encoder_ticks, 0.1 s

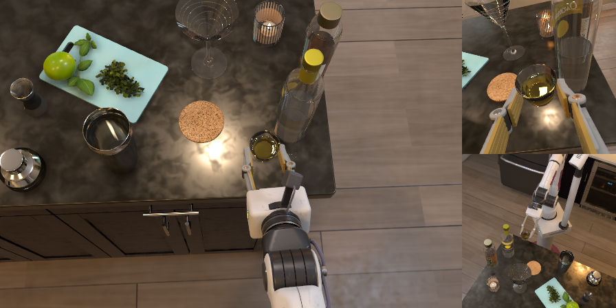R joints -48 -15 127 0 10 0, 353 366 1207, 57 63 -53, 74 -67 0, 51. Camera 62 210 2115, 26 21 -94, 68 -74 2
1505,1876,3496,2044,2163,2050,51

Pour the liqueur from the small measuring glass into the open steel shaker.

1430,1896,3407,2039,2229,2059,42
